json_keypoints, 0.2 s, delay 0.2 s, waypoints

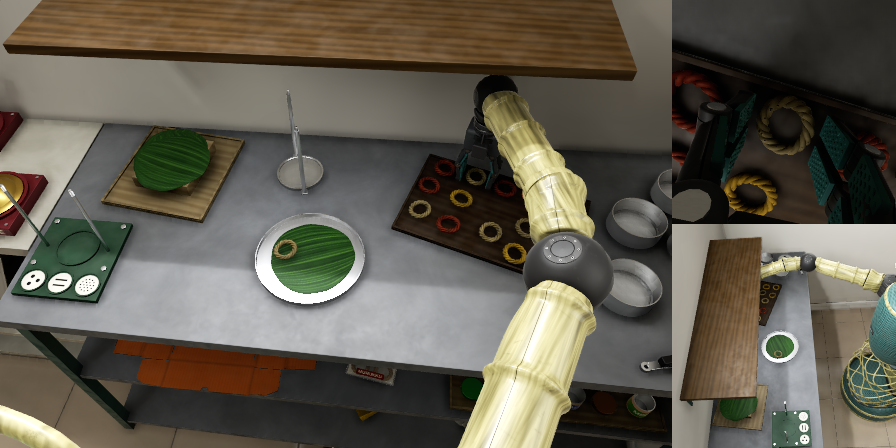R 1019 -383 28, 1 0 -100, -32 -95 0, 60. Base. Camera 106 -189 958, 61 10 -78, 12 -99 -4
{"arm": {"points": [1018.1, -383.0, 148.1, 1031.7, -345.0, 28.2, 1005.9, -420.8, 28.0]}, "base": [0.0, 0.0, 0.000]}

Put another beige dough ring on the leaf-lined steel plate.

{"arm": {"points": [1017.7, -383.1, 148.4, 1031.4, -345.1, 28.5, 1005.6, -420.9, 28.2]}}
